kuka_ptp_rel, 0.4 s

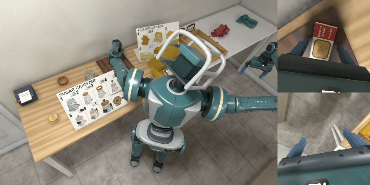R joints 7 114 7 101 117 -99 13, 346 -461 401, 0 0 -100, 0 100 0, 110. L joints 70 37 -93 26 -81 54 -9, 621 480 29, 26 2 -96, 7 -100 -1, 84. Torso joints 449. Base. Camera -498 112 1159, 57 7 -82, 22 -97 7

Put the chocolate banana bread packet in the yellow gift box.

L: PTP_REL {A1 -0.19, A2 -0.28, A3 0.14, A4 -0.58, A5 0.16, A6 -0.06, A7 -0.38}
L: GRIP(48.0)
